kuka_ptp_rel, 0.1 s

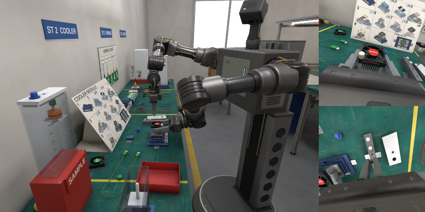R joints 108 25 -116 108 -68 9 6, 502 -196 84, 0 0 -100, -26 -97 0, 10. L joints 87 -1 -132 116 -15 -99 -36, 523 -22 71, 94 -26 -21, -26 -96 0, 65. Torso joints 652. Base. Camera 702 826 506, -21 -91 -35, -97 22 -1

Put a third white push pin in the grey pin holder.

R: PTP_REL {A1 -0.08, A2 0.09, A3 -0.15, A4 -0.04, A5 0.17, A6 -0.12, A7 -0.14}
R: GRIP(0.3)
L: PTP_REL {A1 -0.06, A2 -0.01, A3 0.12, A4 -0.03, A5 0.01, A6 -0.02, A7 -0.17}
L: GRIP(55.3)
